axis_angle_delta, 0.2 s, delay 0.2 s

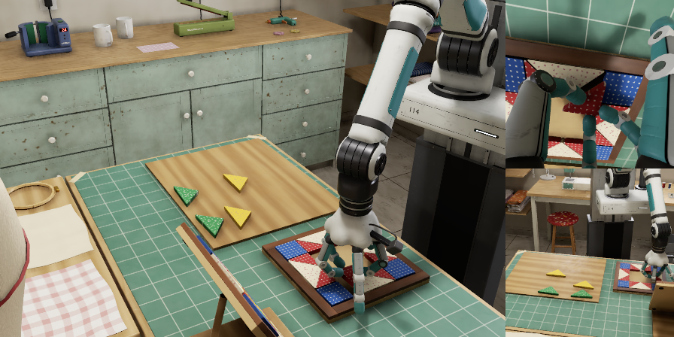R 586 95 45, 0 0 -100, 50 -86 0, 25, tips 0 -21 132, 102 -33 138, 12 16 133, -12 16 132, -100 -32 139. Base. Camera 1314 585 727, -61 -64 -47, -73 69 1

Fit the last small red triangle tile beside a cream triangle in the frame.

position: 0.0 0.1 -1.5; rotation: -0.56 -0.39 0.73 0.6; gripper: 2.3; thumb: 0.0 0.1 -0.1; index: 0.3 -0.1 -0.2; middle: -0.1 -0.1 -0.1; ring: 0.1 -0.1 -0.1; little: -0.5 -0.1 -0.4
base: 0.0 0.0 0.0
